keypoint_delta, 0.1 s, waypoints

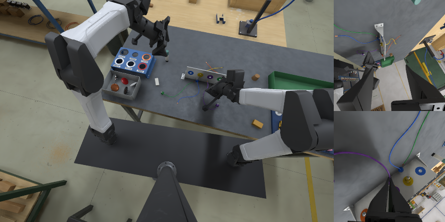R 231 624 370, -16 73 66, -64 -59 50, 1. L -4 442 499, 80 60 7, 12 -27 96, 75. Camera 680, 0 93 36, 100 0 0

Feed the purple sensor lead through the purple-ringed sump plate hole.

R500500500497497502503502498 L501499499499502501500501501
